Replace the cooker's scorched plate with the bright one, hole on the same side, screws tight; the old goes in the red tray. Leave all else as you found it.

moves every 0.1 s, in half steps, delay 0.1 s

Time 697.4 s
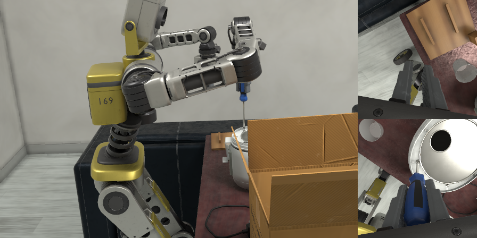C519 R543623669501600498573498431024e537581599 L518643754499600500572500431015e453599783

R505510489508562502500
R509510484513574506500
R505510489507590504500
R501510496500602500500
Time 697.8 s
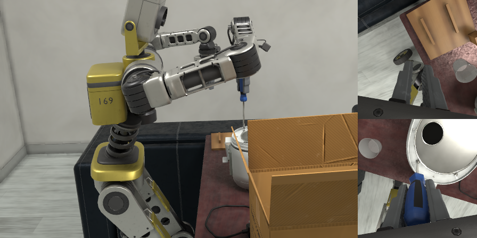C519 R544623668499600502539502408024e537579596 L518643754499600500572500431015e453599783

R498510499498608499500
R496510499498610499500e494480500
R496510499499610502500e492476500
R496510501499610502500
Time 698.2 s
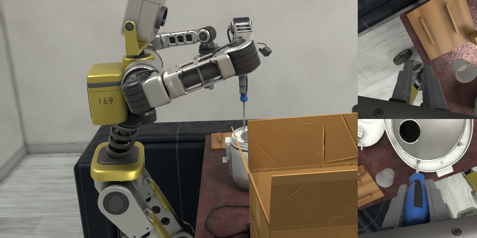C519 R543623667502600502454503411024e535574595 L518643754499600500572500431015e453599783

R497510501499610502500
R497510501499610502500
R497510501500612500500
R497512501500612500500
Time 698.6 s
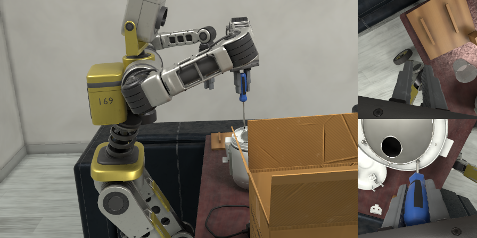C519 R543623668502600501407502462024e534570595 L518643754499600500572500431015e453599783

R499512504499610502500
R499512504499610502500
R499512504500610500500
R501512503500610500500
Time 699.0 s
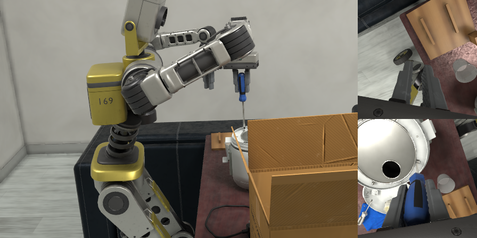C519 R543623668502600499409502541024e532566597 L518643754499600500572500431015e453599783

R503512503500610500500
R503512503500610500500
R503512503500610500500
R503512503500610500500
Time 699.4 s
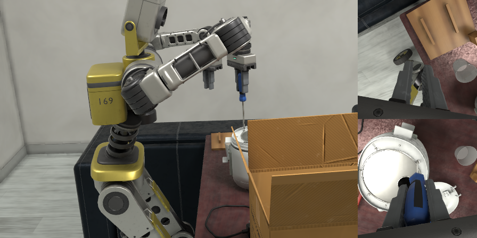C519 R543623669500600497467503594024e529562600 L518643754499600500572500431015e453599783

R504512501500612500500
R504512501501612498500
R504512501501610498500
R504512501501608498500
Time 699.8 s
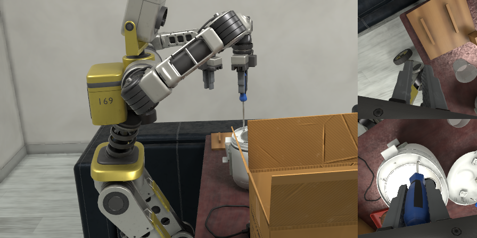C519 R543623669498600497545503589024e526557601 L518643754499600500572500431015e453599783

R504512499500598500500e480474511
R504512499500580500500e477472514
R502512501501548498500
R502512501
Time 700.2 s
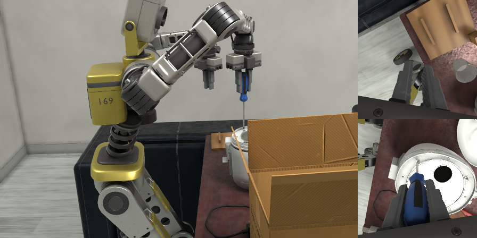C519 R544623669497600499592503540024e522552603 L518643754499600500572500431015e453599783

hold
R502512501500502500500
R502512501
hold
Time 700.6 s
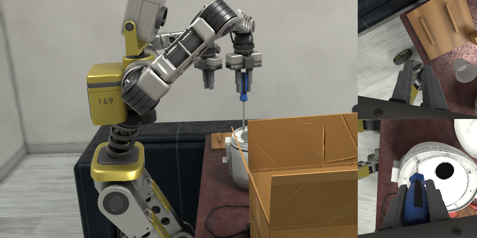C519 R544623669497600499594503533024e521551604 L518643754499600500572500431015e453599783

R502510501
R502504501500490500500
R502498501500476500500
R501496498503450499500
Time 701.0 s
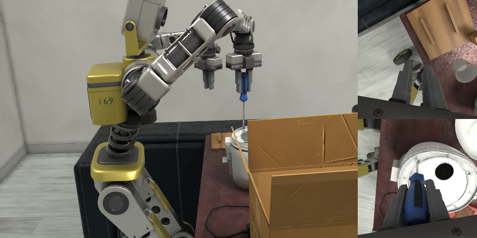C519 R544623669497600498592504538024e522551604 L518643754499600500572500431015e453599783

R499496497504424501500
R498498499504404501500
R500500500504392501500
R501500498504388501500
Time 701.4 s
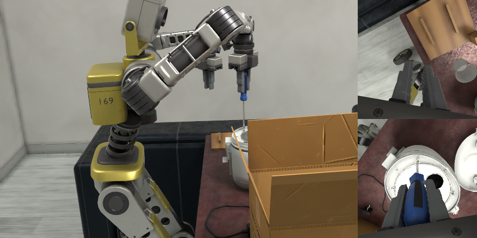C519 R544622669497600499555502583024e525555601 L518643754499600500572500431015e453599783

R499500497504388501500
R499500497504386501500
R501500498504386499500e513524492
R501500496504388499500
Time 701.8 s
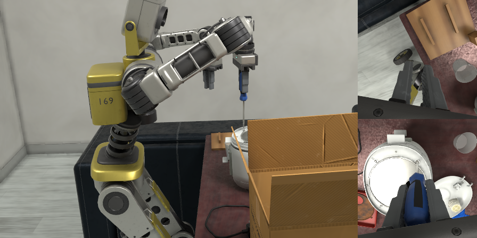C519 R544622668497600500474500597024e529562598 L518643754499600500572500431015e453599783

R501500496504388499500
R503500499504386499500
R503502499503386499500
R501500498503386499500
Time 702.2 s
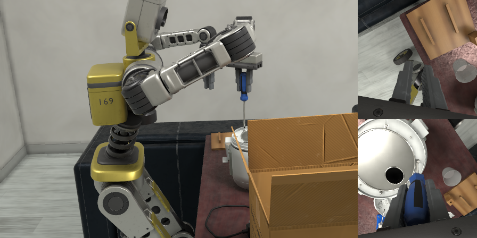C519 R544622667498600501411498545024e532567596 L518643754499600500572500431015e453599783

R501500498504386499500e509520497
R501500498504388499500
R500500500504388499500
R502500501503386499500
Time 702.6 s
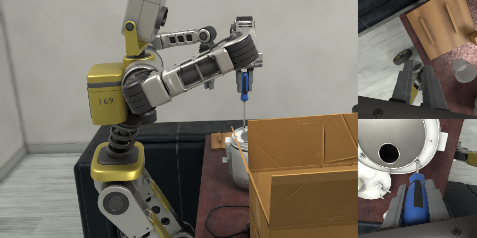C519 R544622667498600502407498464024e534572595 L518643754499600500572500431015e453599783

R502500501503386499500
R500500500503386499500
R500502500503386497500
R499500502505386497500e504514501
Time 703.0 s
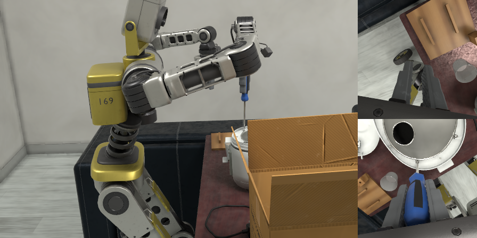C519 R544623667498600502476501403024e536579595 L518643754499600500572500431015e453599783

R499500502503388499500
R500500500503388499500
R499500502503388497500
R500500500503400497500
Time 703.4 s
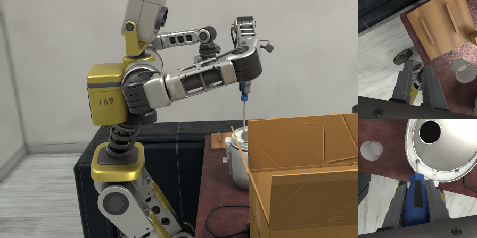C519 R544623667497600502547503412024e537581596 L518643754499600500572500431015e453599783

R497502501501418498500
R499504502501452498500
R500506500500482500500
R500508500
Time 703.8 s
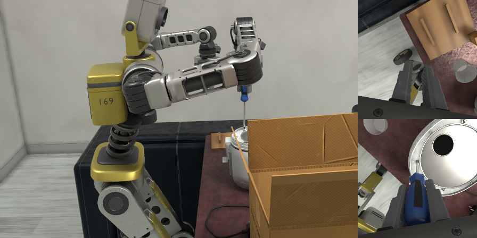C519 R544623668498600502583503445024e538584596 L518643754499600500572500431015e453599783

R500510500
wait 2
R498504499
R499498497
R499500497
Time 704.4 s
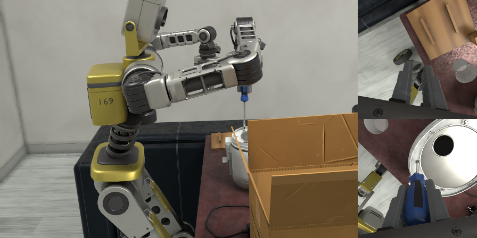C519 R544623668498600502584503445024e538584596 L518643754499600500572500431015e453599783

R498504499
R500508500
R500510500
R500512500
hold
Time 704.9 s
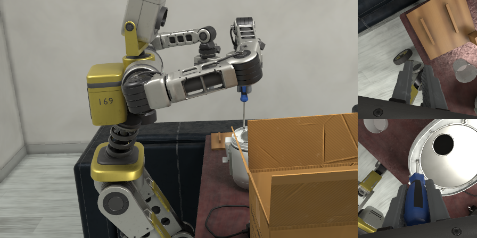C519 R544623667498600502584503445024e538584596 L518643754499600500572500431015e453599783

hold
R499504502
R499498502
hold
R500502500
R500508500
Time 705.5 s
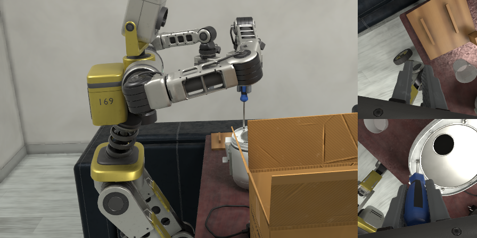C519 R544623668497600502583503445024e538584596 L518643754499600500572500431015e453599783

R502510501
hold
hold
R502504501
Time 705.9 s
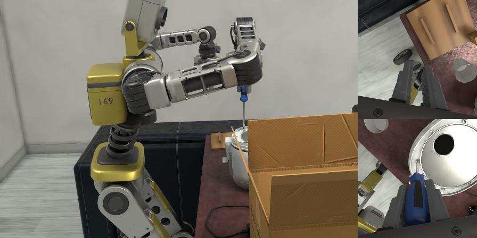C519 R544623668497600502583504445024e538584596 L518643754499600500572500431015e453599783

R502498501
hold
R500502500
R500508500
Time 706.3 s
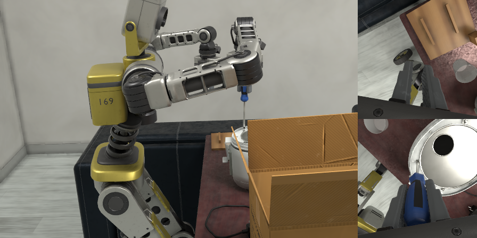C519 R544623668497600502583503445024e538584597 L518643754499600500572500431015e453599783

R500510500
hold
hold
R502512501500520500500
R499512502498538499500e499492497
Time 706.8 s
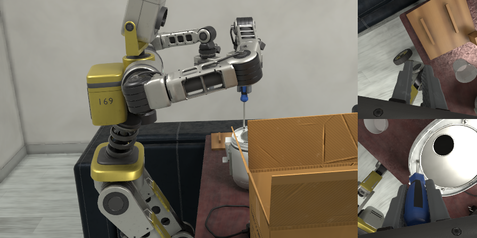C519 R544623668498600502580503441024e538584596 L518643754499600500572500431015e453599783

R496512507493530496500
R492512512490516493500
R495512511492522493500
R499512502499540497500
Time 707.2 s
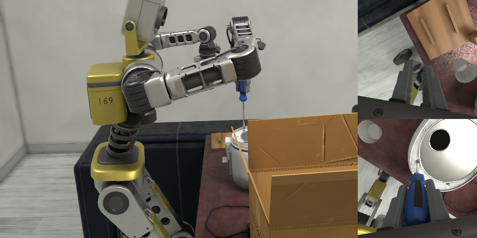C519 R543623669502600497567496426024e537580600 L518643754499600500572500431015e453599783

R507510492507558504500
R509510484513572506500
R505512489510588503500
R501512496502602501500
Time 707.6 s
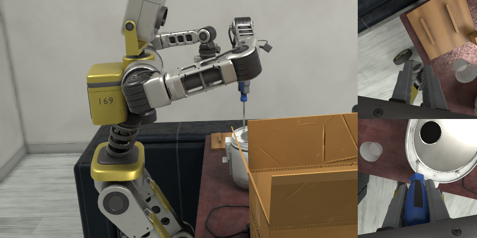C519 R544623667499600503522503403024e537581595 L518643754499600500572500431015e453599783

R497512501497610501500
R497512501497610501500
R496512499498610499500e494480500
R496512499500610500500e493478502
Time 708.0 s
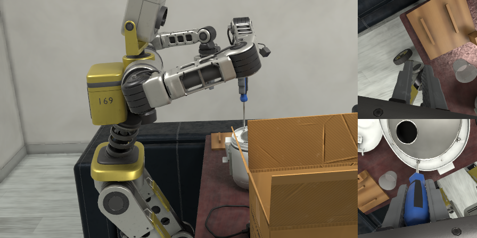C519 R543623668502600502445502416024e536577595 L518643754499600500572500431015e453599783

R497512501499610502500e493480502
R499512502499610502500
R497512501500612500500
R497512501500612500500
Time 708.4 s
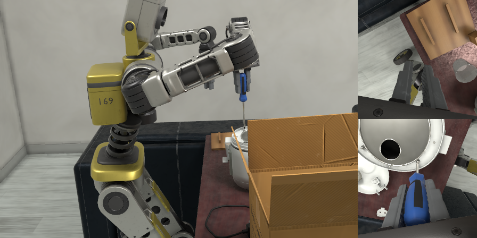C519 R543623668503600500402503482024e534572596 L518643754499600500572500431015e453599783

R499512502499610502500
R501512504499610502500
R501512504498610499500
R501512503498610499500
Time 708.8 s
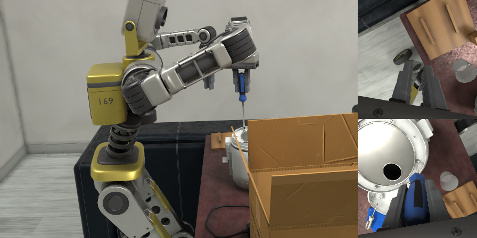C519 R543623669502600498419503558024e532567598 L518643754499600500572500431015e453599783

R504512501500610500500e489478507
R504512501500610500500e487476508
R503512503501610498500
R503512503499610497500
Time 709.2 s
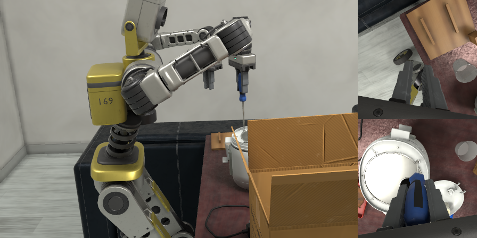C519 R543623669500600497476503597024e530563599 L518643754499600500572500431015e453599783

R506512502501610498500
R506514500501610498500
R506514500501610498500
R506514500499608497500
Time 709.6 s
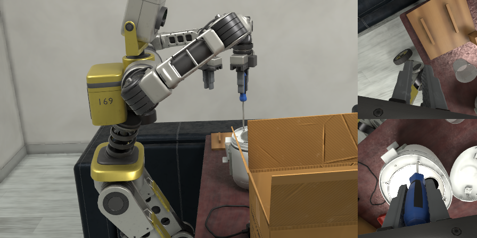C519 R543623669498600498554503584024e528559601 L518643754499600500572500431015e453599783

R506514500499596497500
R504514499499580497500
R504514499499548497500
hold
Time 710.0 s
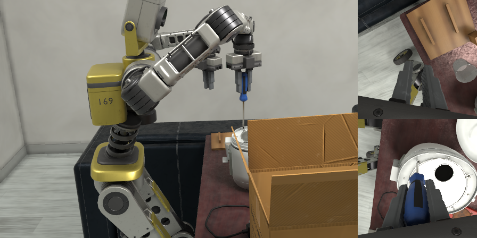C519 R544623669497600499594504534024e524554602 L518643754499600500572500431015e453599783

R503514499501504498500
hold
hold
R504504499500490500500
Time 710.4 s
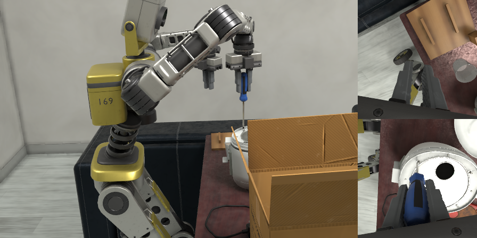C519 R544623669497600499595503532024e524554602 L518643754499600500572500431015e453599783

R504498499500474500500
R503496499501448498500
R498496499503422499500
R499498497504404501500e514518490
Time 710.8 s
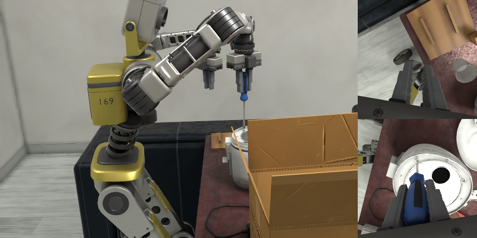C519 R544623669498600499582503557024e525555601 L518643754499600500572500431015e453599783

R501500498504394501500
R499500497504388501500
R499500497504386501500
R501500498504386501500
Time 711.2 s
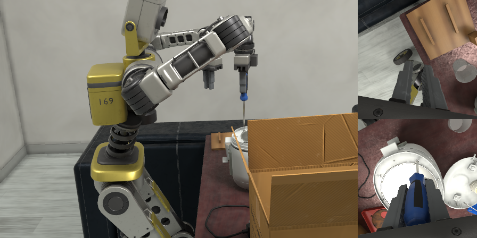C519 R544622668497600500506501600024e530562598 L518643754499600500572500431015e453599783

R501500498504386501500
R501500498504388499500
R501500496504388499500
R501500496504386499500
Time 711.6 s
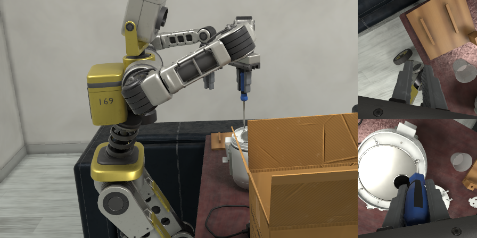C519 R544622668498600500437498578024e532567597 L518643754499600500572500431015e453599783

R501500498504386499500e509520497
R501500498503386499500
R501500498503388499500
R503502499504388499500
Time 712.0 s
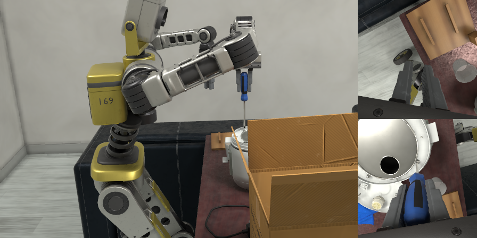C519 R544622667498600501400498494024e535573596 L518643754499600500572500431015e453599783

R502500501504386499500
R500500500503386499500
R500500500503386499500
R500500500504386499500e504514499
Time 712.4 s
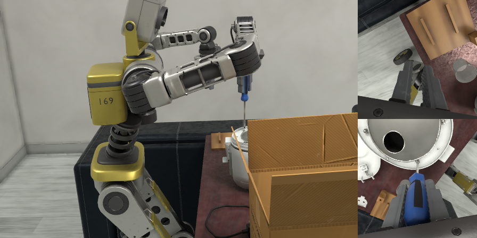C519 R544622667498600502438500421024e536578596 L518643754499600500572500431015e453599783

R502500501503386499500
R499500502503388497500
R499502502503388497500
R500500500503386497500
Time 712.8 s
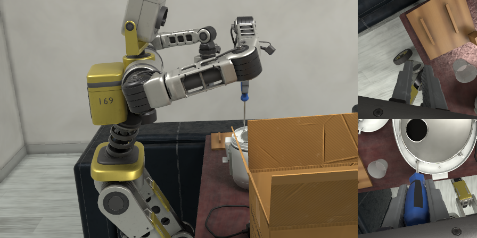C519 R545623667498600502517502402024e537582596 L518643754499600500572500431015e453599783

R499500502503388499500
R499500502503400499500
R497502501503418499500
R498504499501452498500
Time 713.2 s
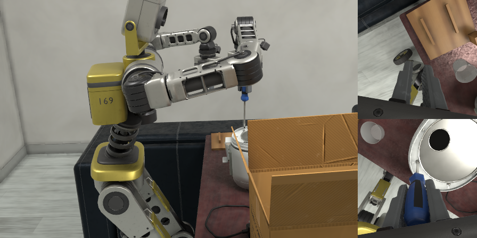C519 R544623668497600503579504439024e538585597 L518643754499600500572500431015e453599783

R500504500500482500500
R500508500500496500500
R500510500
hold
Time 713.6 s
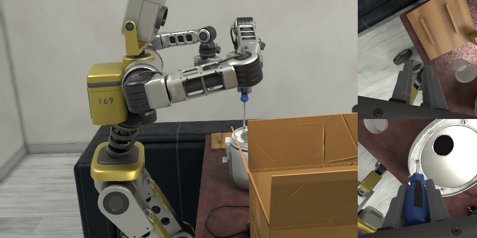C519 R544623667498600502584503446024e538585597 L518643754499600500572500431015e453599783

hold
R500510500500508500500
R499510502498514499500
R495510509493510496500e496484511
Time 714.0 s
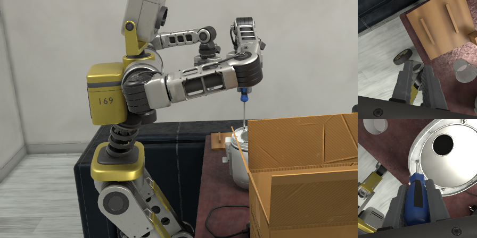C519 R544623668498600502581503442024e538585597 L518643754499600500572500431015e453599783

R492510512490510493500e493468523
R495510511492536493500e491468514
R499510502499566497500e495480503
R507510492508578502500
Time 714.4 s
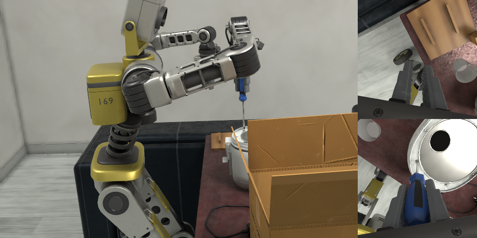C519 R543623669502600496569496428024e537579600 L518643754499600500572500431015e453599783

R509510486513580506500
R505510489510592503500
R501510496502604501500
R498510499498610499500
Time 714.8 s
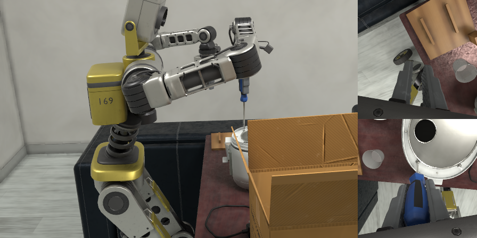C519 R544623667499600502513503401024e536579595 L518643754499600500572500431015e453599783

R497510501498612499500e492478498
R498510499500612500500e492476500
R497510501500612500500
R497510501501612498500
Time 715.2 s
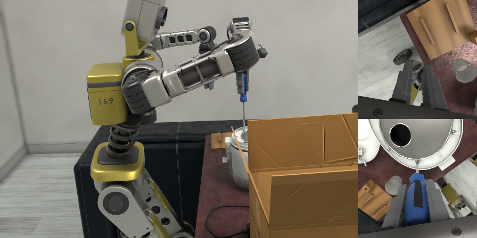C519 R543623667501600501430502428024e534573595 L518643754499600500572500431015e453599783

R497510501501612498500
R499510502500614500500
R501510504500614500500
R501510504500612500500
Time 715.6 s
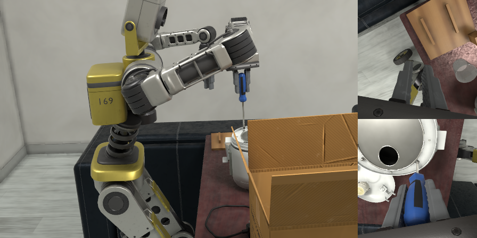C519 R543623668502600499400502491024e533569596 L518643754499600500572500431015e453599783

R501510504501612498500
R501510503501612498500
R503510503501612498500
R503510503501612498500
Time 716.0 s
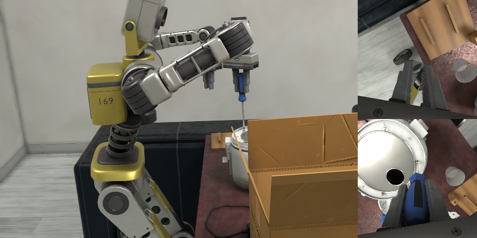C519 R542623668501600498425502566024e531565598 L518643754499600500572500431015e453599783

R503512503501612498500
R503512503501612498500
R506512502500612500500
R506512502500612500500
